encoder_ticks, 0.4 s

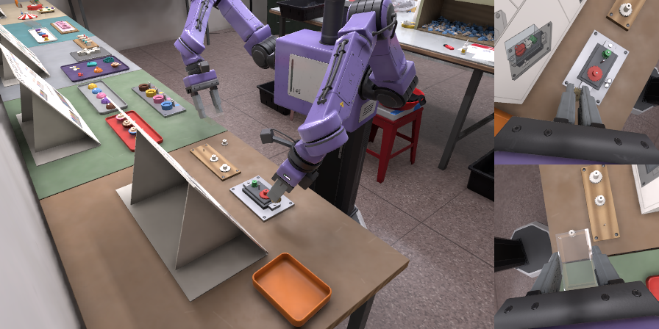R joints 169 44 17 123 -11 -58 140, 425 -178 96, 8 44 -89, 98 -18 0, 50. L joints 144 -6 -16 86 67 -79 93, 575 219 79, 8 -44 -89, -98 -19 0, 12. Torso joints 571. Base. Camera 1062 605 601, -58 -57 -58, -69 72 -2
3966,2551,2241,3449,1923,1383,3643,50,3687,1980,1866,3028,2815,1145,3104,12,571,0,0,2048

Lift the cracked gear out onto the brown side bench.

3966,2551,2241,3448,1924,1381,3643,40,3626,2012,1807,3020,2843,1230,3119,0,570,0,0,2048
